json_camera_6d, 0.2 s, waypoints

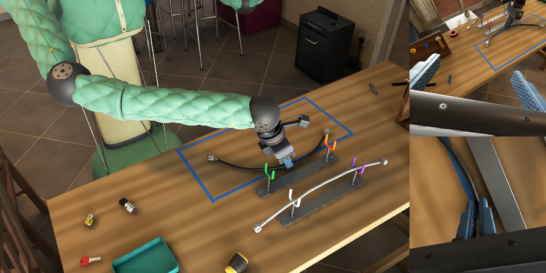R 232 71 1004, 45 60 66, 28 61 -74, 6. L 379 -515 1162, 6 94 -33, -91 19 38, 110. Camera 1587, -7 -73 -68
{"right": {"position": [0.232, 0.071, 1.004], "rotation": [0.851, -0.514, -0.104, 0.277, 0.609, -0.743], "gripper": 0.006}, "left": {"position": [0.379, -0.515, 1.162], "rotation": [-0.419, -0.274, -0.865, -0.906, 0.192, 0.378], "gripper": 0.110}}

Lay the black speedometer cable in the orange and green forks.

{"right": {"position": [0.233, 0.051, 0.987], "rotation": [0.846, -0.527, -0.074, 0.309, 0.599, -0.738], "gripper": 0.000}, "left": {"position": [0.379, -0.515, 1.161], "rotation": [-0.420, -0.274, -0.865, -0.906, 0.192, 0.378], "gripper": 0.110}}
